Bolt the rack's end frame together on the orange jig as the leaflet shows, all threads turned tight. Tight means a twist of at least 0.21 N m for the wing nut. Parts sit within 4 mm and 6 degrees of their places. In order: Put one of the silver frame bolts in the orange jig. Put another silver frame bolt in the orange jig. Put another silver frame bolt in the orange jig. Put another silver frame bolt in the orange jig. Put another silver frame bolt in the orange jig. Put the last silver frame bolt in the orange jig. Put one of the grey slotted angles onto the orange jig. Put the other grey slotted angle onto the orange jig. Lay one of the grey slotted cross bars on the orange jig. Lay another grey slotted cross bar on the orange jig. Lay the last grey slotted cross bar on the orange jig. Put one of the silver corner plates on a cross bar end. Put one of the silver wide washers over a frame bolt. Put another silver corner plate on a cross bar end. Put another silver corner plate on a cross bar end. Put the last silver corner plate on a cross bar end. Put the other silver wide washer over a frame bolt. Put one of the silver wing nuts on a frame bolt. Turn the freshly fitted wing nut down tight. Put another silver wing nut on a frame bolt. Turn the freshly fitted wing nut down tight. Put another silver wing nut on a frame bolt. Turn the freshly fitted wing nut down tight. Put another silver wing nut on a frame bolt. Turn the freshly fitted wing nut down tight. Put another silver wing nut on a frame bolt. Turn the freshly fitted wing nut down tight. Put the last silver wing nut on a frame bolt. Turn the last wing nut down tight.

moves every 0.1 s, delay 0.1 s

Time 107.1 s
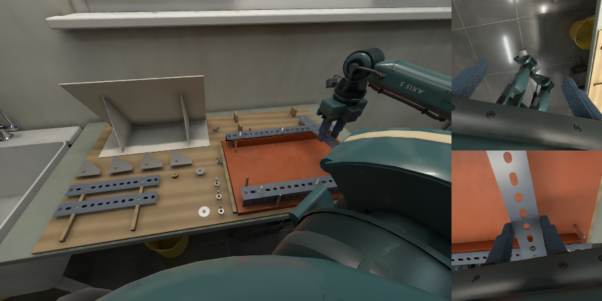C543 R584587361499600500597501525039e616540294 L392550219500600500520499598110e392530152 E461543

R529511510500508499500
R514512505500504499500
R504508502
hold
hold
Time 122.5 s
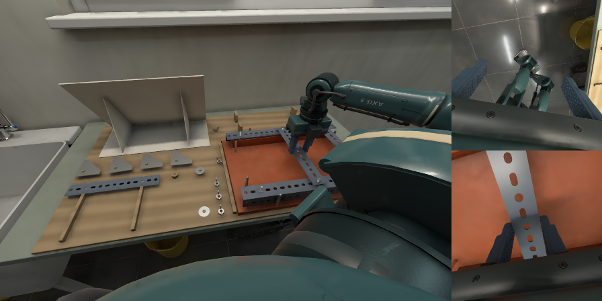C543 R560601359499600500599501517039e612540305 L392550219500600500520500598110e392530152 E461543

R500504500
R500503500
hold
hold
R500502500500500500510
R500502500500500499507
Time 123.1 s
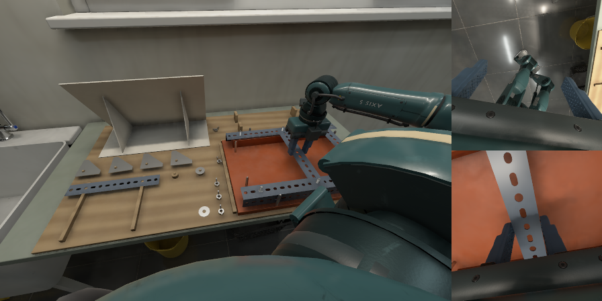C543 R560602359499600500599501517039e612540305 L392550219500600500520500598110e392530152 E461543

hold
R500500500500500500500
hold
hold
R500493500e500505498
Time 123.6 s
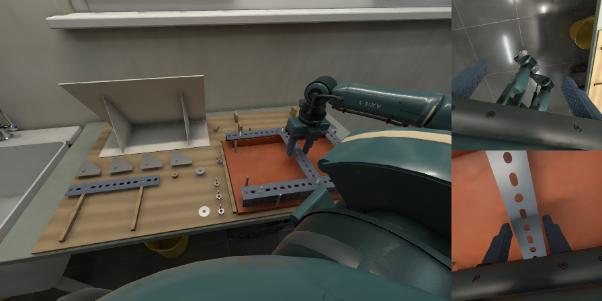C543 R560602359499600500599501517046e612540305 L392550219500600500520499598110e392530152 E461543

R496486499500499500503
R481485497500495500500
R464489495500489500500
R453494493500486500500
R449499491500485500500
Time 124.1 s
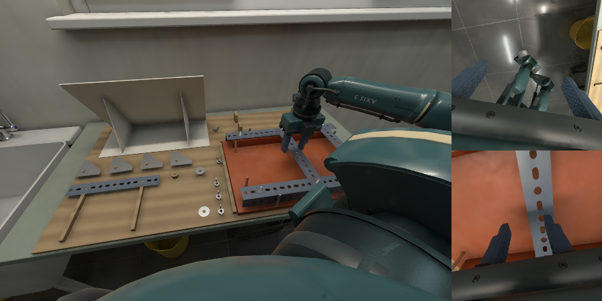C543 R549597357499600500596501527049e607540313 L392550219500600500520500598110e392530152 E461543

R448502491500484500500
R448503492499484500500
R448503492499484501500
R448503491500484501500
R448503491500484501500e460497532
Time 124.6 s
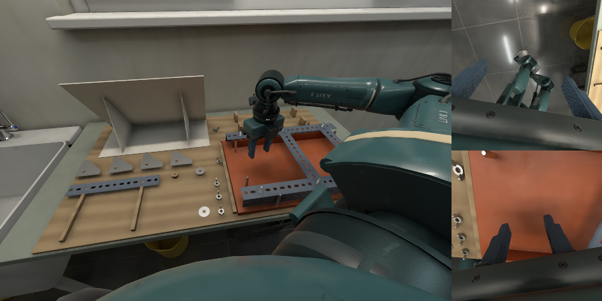C543 R521598352500600499584501555049e590539332 L392550219500600500520500598110e392530152 E461543

R448504492500484500500e457496529 Le501499499
R449504492500484500500
R448503492500485501500
R448503491500485501500
R449504491500484501500
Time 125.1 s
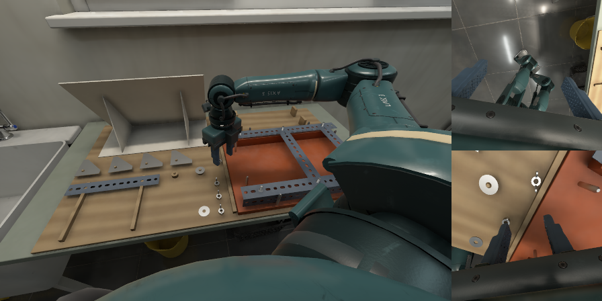C543 R492599347500600499563501577049e563538345 L392550219500600500520500598110e392529152 E461543

R449503492500484501500
R449503492500484500500
R448503492500484500500
R448503491500484501500e448500499
R449504491501484501500e450498496
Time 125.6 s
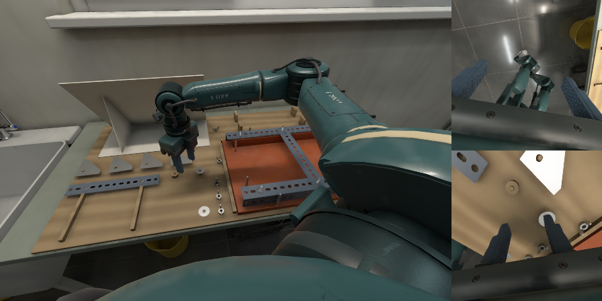C543 R463601342501600499537501593049e534539348 L392550219500600500520500598110e392529152 E461543

R450504492501485501500e451501492
R449504492500485501500
R448503492500484500500
R448504492500484500500
R449505492501484501500
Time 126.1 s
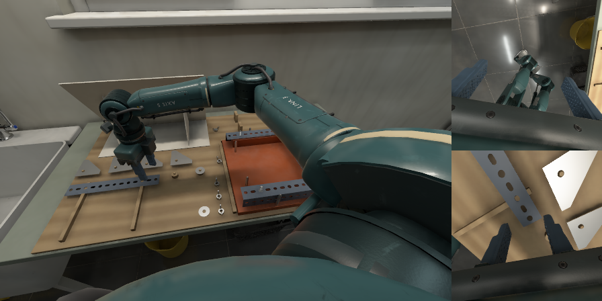C543 R435602337501600499507501600049e506541339 L392550219500600500520500598110e392529152 E461543

R452507493501485501500
R457508494500487501500
R470509496500491501500
R483508498501495501500
R493505501
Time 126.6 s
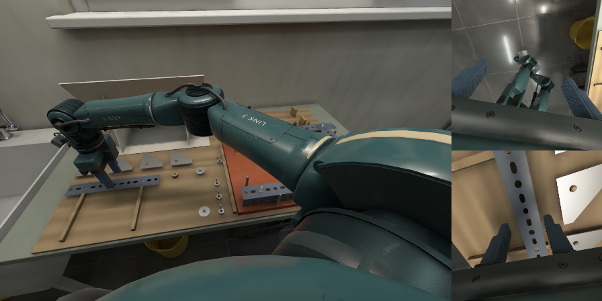C543 R413606334500600500484501599049e487545325 L392550219500600500520500598110e392530152 E461543

R498502501500499500500
hold
hold
R500504501
R500508501
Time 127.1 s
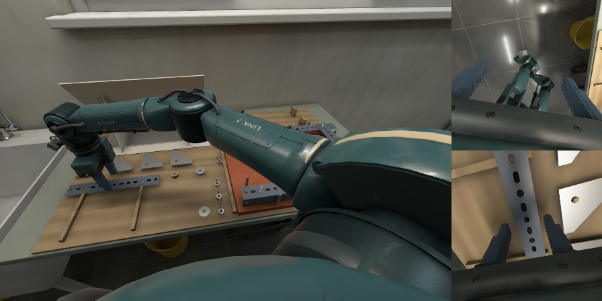C543 R412608334500600500483500598049e486546324 L392550219500600500520500598110e392530152 E461543

R500512500500501500500
R500512500
R501509500
R500505500
hold
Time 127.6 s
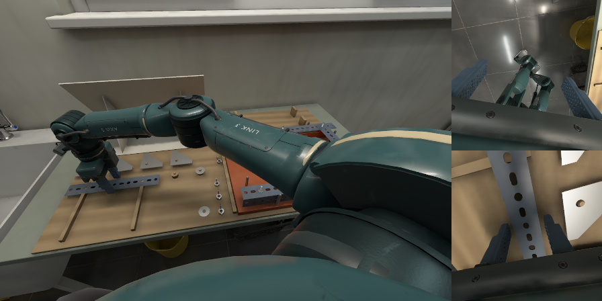C543 R412613334500600500483500599049e485548323 L392550219500600500520500598110e392530152 E461543

hold
R500500500500500500460
R500500500500500500460
R500500500500500500460
R500500500500500500460
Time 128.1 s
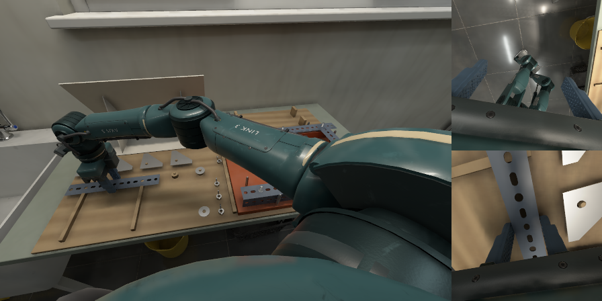C543 R412613334500600500484500599039e485548323 L392550219500600500520500598110e392530152 E461543

hold
hold
R502493500
R507486501500502500500
R520481503501508501500
R535480504500514500500
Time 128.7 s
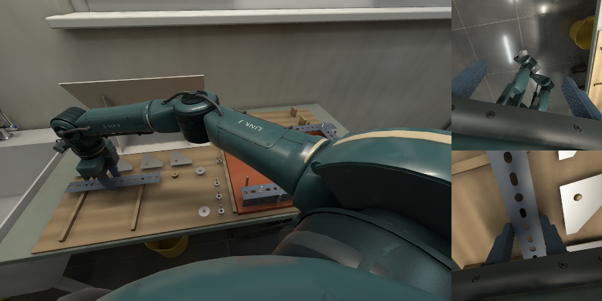C543 R416608334500600501489499599039e491545329 L392550219500600500520499598110e392530152 E461543

R545481505499517500500
R548484505499518499500
R549486506500518499500
R550487505500518499500
R550487505500519499500
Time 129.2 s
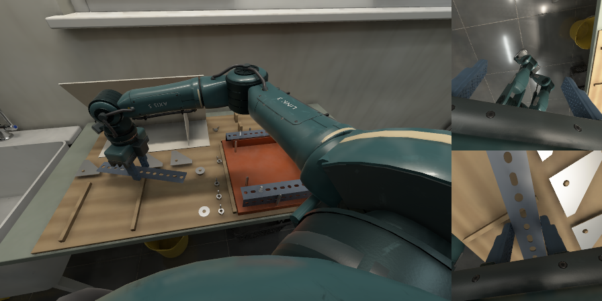C543 R442600337500600501522499598039e516539344 L392550219500600500520499598110e392530152 E461543

R549488506499519499500
R549488506499519500500
R549487505500518500500
R550487505500518499500
R549488506500519499500
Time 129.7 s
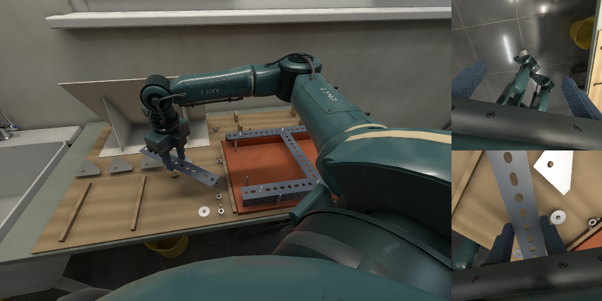C543 R469593340499600501554500584039e543536348 L392550219500600500520499598110e392530152 E461543

R549488506500519499500e549492494
R549487506499518499500
R549487505499518499500
R549488505500519499500
R549488506500519499500
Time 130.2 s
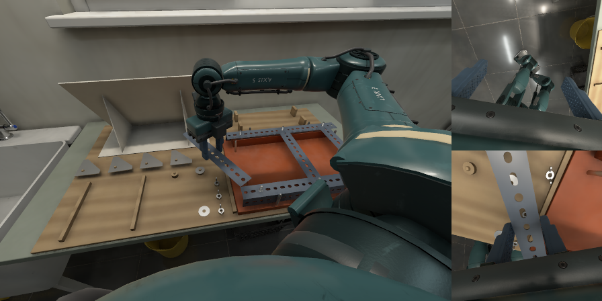C543 R496587343500600500580500560039e570534343 L392550219500600500520499598110e392529152 E461543

R549488506500518500500
R549488506500518500500
R548489506500518499500
R546491505500517499500
R542494505500516499500
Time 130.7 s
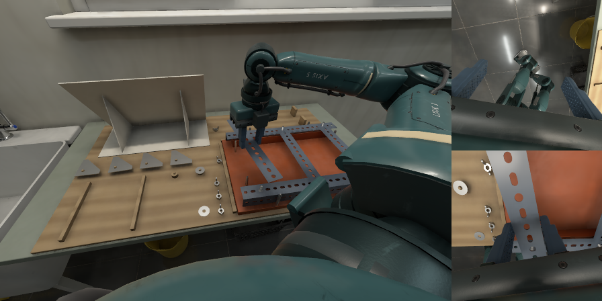C543 R522581347500600500596500529039e594537328 L392550219500600500520499598110e392529152 E461543

R531499503500512499500
R518503502500507500500
R508503501
hold
R500500500500500499500
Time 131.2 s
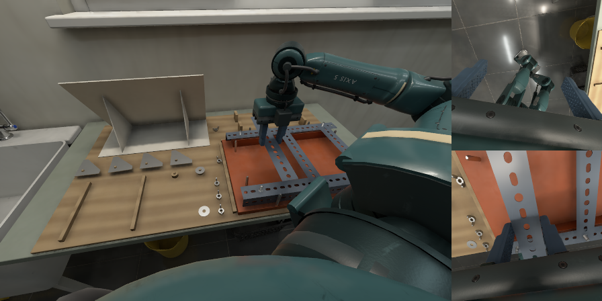C543 R532582348500600500599500517039e601539321 L392550219500600500520499598110e392529152 E461543

hold
R499500501
R494502502
R488506503
R478511506500500501500
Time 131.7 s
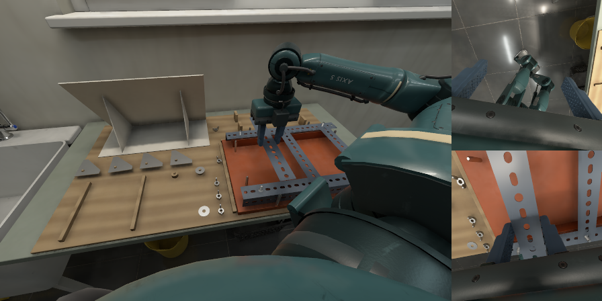C543 R529583348501600500599499517039e599539324 L392550219500600500520500598110e392529152 E461543

R470515509
R475521507e482496516
R485524504e489498510
R494520502501501501500e496500503
R499515500
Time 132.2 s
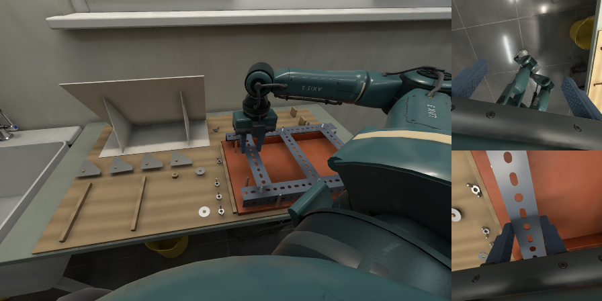C543 R519595352500600500599500516039e591538331 L392550219500600500520500598110e392530152 E461543

R500508499
hold
R500499500
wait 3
R500500501
R500501501
